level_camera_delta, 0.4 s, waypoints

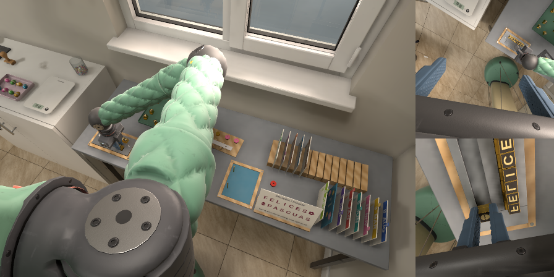R -447 981 569, 0 100 0, 38 0 93, 15. L -717 368 683, 0 100 0, 100 0 -7, 110. Base. Camera 1783, -4 85 52, 100 4 0

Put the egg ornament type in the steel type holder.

R501510499500500500485 L500500500500500500500 B500500500
